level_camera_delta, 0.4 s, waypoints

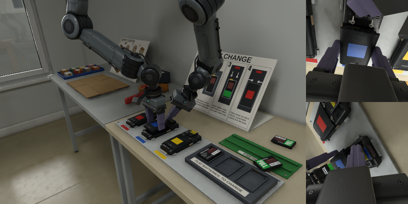R 37 446 864, -58 80 16, 81 57 13, 0. L -23 446 812, 1 100 0, 57 0 -82, 66. Base. Camera 489, -3 40 92, 100 8 0

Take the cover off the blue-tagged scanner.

R490488492495521488500 L464487561500500500490 B500500500
